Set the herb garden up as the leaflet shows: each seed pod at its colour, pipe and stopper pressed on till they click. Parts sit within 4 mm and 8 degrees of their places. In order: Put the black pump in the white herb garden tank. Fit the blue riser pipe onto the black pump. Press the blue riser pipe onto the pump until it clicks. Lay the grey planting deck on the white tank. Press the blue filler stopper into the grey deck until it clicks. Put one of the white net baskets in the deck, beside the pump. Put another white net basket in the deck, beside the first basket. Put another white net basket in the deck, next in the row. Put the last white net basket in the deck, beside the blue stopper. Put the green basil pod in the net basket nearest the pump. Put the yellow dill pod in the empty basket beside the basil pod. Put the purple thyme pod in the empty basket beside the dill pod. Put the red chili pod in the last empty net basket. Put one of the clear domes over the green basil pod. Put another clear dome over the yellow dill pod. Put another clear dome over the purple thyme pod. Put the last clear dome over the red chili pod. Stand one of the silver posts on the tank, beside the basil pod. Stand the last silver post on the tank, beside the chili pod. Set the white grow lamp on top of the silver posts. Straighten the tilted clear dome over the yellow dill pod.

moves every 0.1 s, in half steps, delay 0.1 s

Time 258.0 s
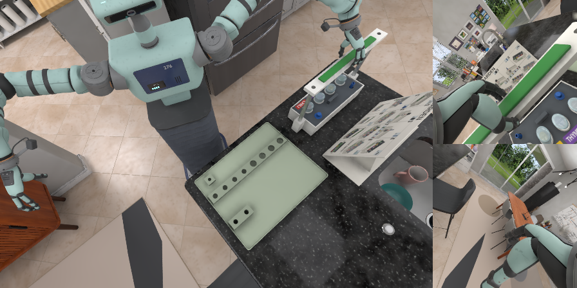C564 R339648290500600499506499400081t513490603i518589604m503590605e297619375 L602669411500600501438499579042t513484604i520429605m505429605e530615471

L498500500
L498502500
L498504500
L498504500
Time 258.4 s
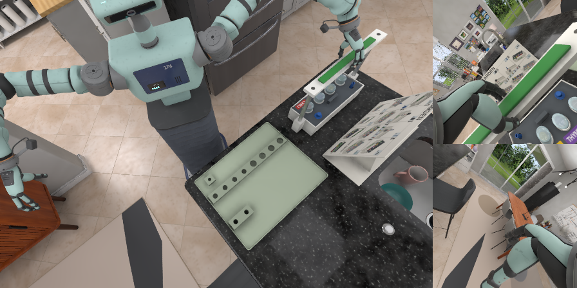C564 R339648290500600499506499400081t513490603i518589604m503590605e297619375 L602671411501600501438500579042t513484604i520429605m505429605e530615471

L498506500
L498506498
L498502498
hold
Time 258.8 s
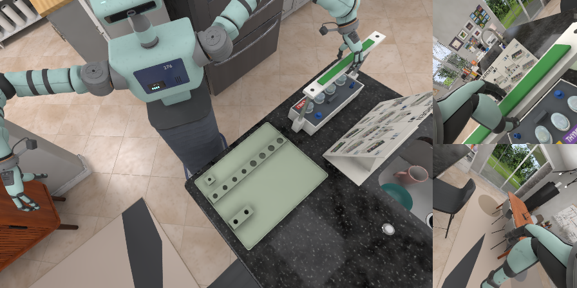C564 R339648290500600499506499400081t513490603i518589604m503590605e297619375 L602673411501600501438500579042t513484604i520429605m505429605e530616471

hold
hold
L498502500
L498508500
